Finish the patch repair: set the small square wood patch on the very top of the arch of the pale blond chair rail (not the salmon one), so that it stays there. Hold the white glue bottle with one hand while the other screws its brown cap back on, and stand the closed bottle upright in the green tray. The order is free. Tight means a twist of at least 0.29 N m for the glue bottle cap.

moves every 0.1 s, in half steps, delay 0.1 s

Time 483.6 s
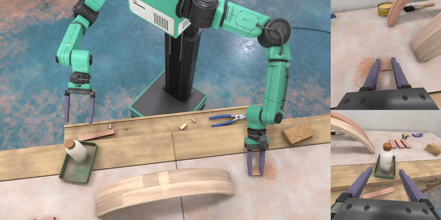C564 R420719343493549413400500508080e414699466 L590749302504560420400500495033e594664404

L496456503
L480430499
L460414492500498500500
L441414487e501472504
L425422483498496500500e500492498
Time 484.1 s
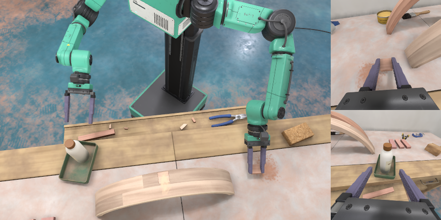C564 R420719343493549413400500508080e414699467 L585735301505561421400500494033e595656406

L420428480498496500500
L420428480498496500500
L418430482500496500500
L416428482500496500500
L416430482500496500500
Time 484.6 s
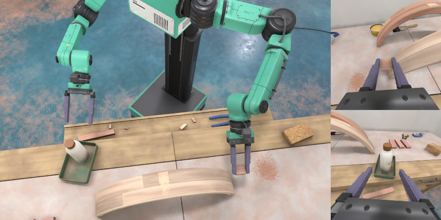C564 R420719343493549413400500508080e414699466 L564716295507560421400500491033e594655402

L414434481498496500500
L412438479498496500500
L410442479500496500500
L408448479500496500500
L404454480
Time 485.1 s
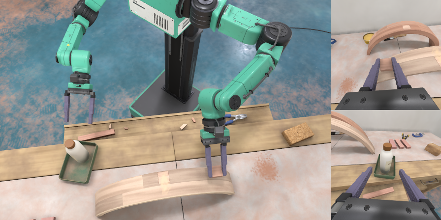C564 R420719343493549413400500508080e414699467 L540699289510561421401500487033e587655386

L400464479498498498500
L397474477498496500500
L397482477
Re500500500 L402492480500498500500e414490450
L429516486
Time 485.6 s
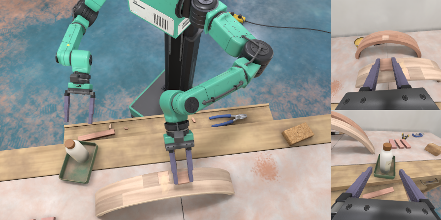C564 R420719343493549413400500508080e414699467 L513690282513561421401500484033e567655368

L458538492
L484542498
L498530502
L501514504
L501504504
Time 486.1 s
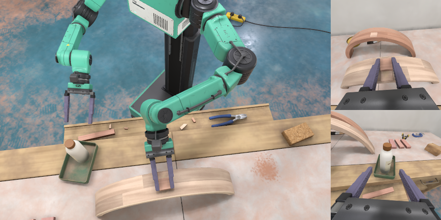C564 R420719343493549413400500508080e414699467 L502698280513560421401500483033e557655363

hold
hold
L501498504500500500521
hold
hold
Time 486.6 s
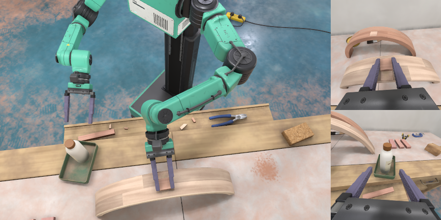C564 R420719343493549413400500508080e414699467 L502699280513560421401500483038e557656363

hold
L500490510
L497480521
L494462539
L491442558
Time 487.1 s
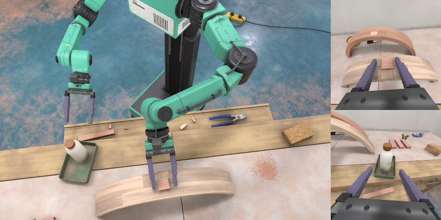C564 R420719343493549413400500508080e414699467 L502697282513560421401500483054e558655363

L488428571
L489424574
L489434564
L492452544
L494472525
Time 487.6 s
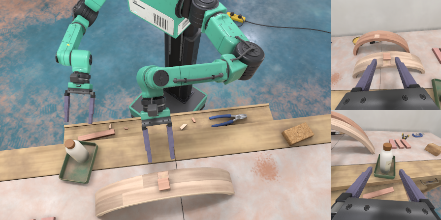C564 R420719343493549413400500508080e414699467 L499680298513560421401500484054e561651365

L498488512
hold
hold
hold
hold
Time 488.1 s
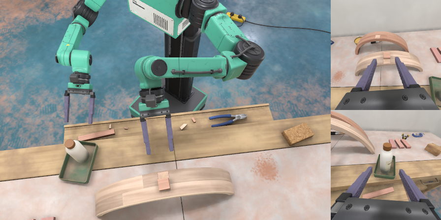C564 R420719343493549413400500508080e414699467 L499677302513560421401500483054e561650365

hold
hold
hold
hold
hold
